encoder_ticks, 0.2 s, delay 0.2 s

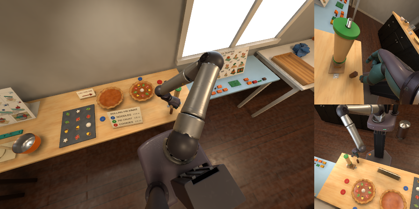R joints 46 71 40 109 88 -74 -2, 399 -187 162, 8 -4 -100, -52 -86 -1, 31, tips 15 14 125, 15 78 126, 6 44 75, -10 41 66, -22 39 60. Torso joints 933. Base. Camera 5 126 982, 47 -20 -86, -39 -92 0
2574,2851,2507,3286,3050,1206,2029,31,15,14,125,15,78,126,6,44,75,-10,41,66,-22,39,60,933,0,0,2048

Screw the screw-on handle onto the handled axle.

2541,2943,2481,3188,3067,1202,1984,28,15,16,124,15,77,125,6,44,75,-10,40,65,-21,39,60,933,0,0,2048
